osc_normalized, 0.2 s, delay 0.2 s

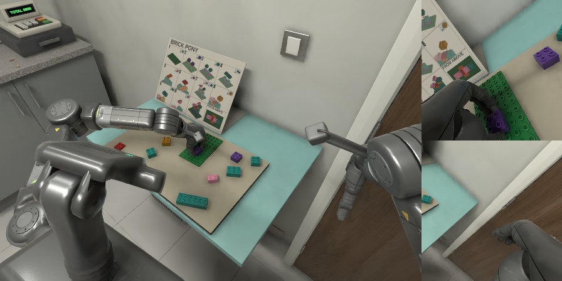R 420 -318 295, 0 0 -100, 100 0 0, 96, tips 15 -12 123, 21 106 124, 4 106 125, -13 107 122, -28 104 102. L 558 144 40, 1 -2 -100, -100 4 -1, 26, tips 15 -24 124, 24 -64 125, 7 -65 124, -11 -43 56, -22 -42 51. Base. Camera 58 -241 681, 61 39 -69, 53 -85 -1

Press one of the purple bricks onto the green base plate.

[0.006, 0.000, -0.002, 0.001, 0.004, 0.000, -1.00, 0.000, 0.000, 0.000, 0.000, 0.000, 0.000, 0.000, 0.000, 0.000, 0.000, 0.000, 0.000, 0.000, 0.000, 0.000, 0.006, -0.003, 0.017, 0.000, 0.000, 0.000, 0.39, -0.005, 0.017, 0.001, 0.001, -0.009, -0.006, -0.001, -0.015, 0.001, 0.000, 0.000, 0.000, 0.000, 0.000, 0.000, 0.000, 0.000, 0.000]
